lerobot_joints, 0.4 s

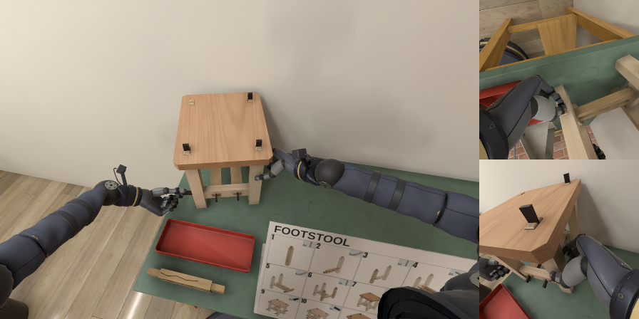R joints 28 58 -57 107 39 -19 81, 519 -152 183, 9 76 -64, 99 -12 -1, 18, tips 15 24 124, 17 68 126, 7 45 62, -10 42 56, -22 42 51. L joints 43 33 -69 59 120 -53 89, 552 96 80, 10 -99 -2, 7 -1 100, 0, tips 15 -38 124, 16 -55 125, 7 -45 63, -10 -43 56, -22 -42 51. Torso joints 780. Base. Head -11 51. Camera 126 -16 745, 62 -12 -78, -20 -98 0
{"right_j1.pos": 28.1, "right_j2.pos": 57.5, "right_j3.pos": -57.4, "right_j4.pos": 107.3, "right_j5.pos": 39.2, "right_j6.pos": -19.4, "right_j7.pos": 81.2, "right_grip.pos": 19, "right_thumb_x.pos": 15.4, "right_thumb_y.pos": 23.8, "right_thumb_z.pos": 124.1, "right_index_x.pos": 17.2, "right_index_y.pos": 68.4, "right_index_z.pos": 125.7, "right_middle_x.pos": 6.6, "right_middle_y.pos": 45.4, "right_middle_z.pos": 62.4, "right_ring_x.pos": -10.1, "right_ring_y.pos": 42.4, "right_ring_z.pos": 56.0, "right_little_x.pos": -21.9, "right_little_y.pos": 41.6, "right_little_z.pos": 50.8, "left_j1.pos": 42.7, "left_j2.pos": 33.3, "left_j3.pos": -69.5, "left_j4.pos": 59.0, "left_j5.pos": 120.3, "left_j6.pos": -52.6, "left_j7.pos": 88.8, "left_grip.pos": 0, "left_thumb_x.pos": 15.1, "left_thumb_y.pos": -38.3, "left_thumb_z.pos": 124.3, "left_index_x.pos": 16.2, "left_index_y.pos": -54.9, "left_index_z.pos": 125.4, "left_middle_x.pos": 6.6, "left_middle_y.pos": -45.0, "left_middle_z.pos": 63.3, "left_ring_x.pos": -10.5, "left_ring_y.pos": -43.1, "left_ring_z.pos": 56.0, "left_little_x.pos": -21.8, "left_little_y.pos": -41.6, "left_little_z.pos": 50.9, "t1.pos": 779.5, "forward.pos": 0.0, "left.pos": 0.0, "turn_left.pos": 0.0, "pan.pos": -11.4, "tilt.pos": 50.8}

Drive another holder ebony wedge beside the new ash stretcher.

{"right_j1.pos": 28.1, "right_j2.pos": 57.6, "right_j3.pos": -57.4, "right_j4.pos": 107.5, "right_j5.pos": 39.1, "right_j6.pos": -19.3, "right_j7.pos": 81.2, "right_grip.pos": 3, "right_thumb_x.pos": 19.4, "right_thumb_y.pos": 51.8, "right_thumb_z.pos": 115.1, "right_index_x.pos": 19.8, "right_index_y.pos": 39.2, "right_index_z.pos": 114.4, "right_middle_x.pos": 6.6, "right_middle_y.pos": 44.6, "right_middle_z.pos": 63.0, "right_ring_x.pos": -10.2, "right_ring_y.pos": 43.0, "right_ring_z.pos": 55.9, "right_little_x.pos": -21.1, "right_little_y.pos": 40.8, "right_little_z.pos": 51.5, "left_j1.pos": 40.0, "left_j2.pos": 36.7, "left_j3.pos": -70.2, "left_j4.pos": 67.6, "left_j5.pos": 118.0, "left_j6.pos": -43.0, "left_j7.pos": 96.7, "left_grip.pos": 0, "left_thumb_x.pos": 16.1, "left_thumb_y.pos": -46.3, "left_thumb_z.pos": 122.0, "left_index_x.pos": 17.2, "left_index_y.pos": -46.8, "left_index_z.pos": 122.5, "left_middle_x.pos": 6.6, "left_middle_y.pos": -45.0, "left_middle_z.pos": 63.1, "left_ring_x.pos": -10.7, "left_ring_y.pos": -43.4, "left_ring_z.pos": 55.8, "left_little_x.pos": -21.4, "left_little_y.pos": -41.6, "left_little_z.pos": 50.8, "t1.pos": 779.7, "forward.pos": 0.0, "left.pos": 0.0, "turn_left.pos": 0.0, "pan.pos": -11.4, "tilt.pos": 50.8}
